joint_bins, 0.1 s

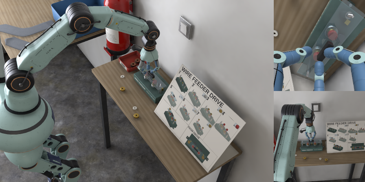R joints 8 39 74 1 59 -13, 584 -84 146, 0 -1 -100, 100 9 0, 23, tips 0 -23 145, 16 9 144, -16 9 144. Torso joints 269. Base. Camera -75 -1178 1361, 32 60 -73, 88 -47 1

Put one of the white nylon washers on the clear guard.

128 127 130 128 127 128 64 128 128 128 128 128 128 128 128 128 128 128 128 128
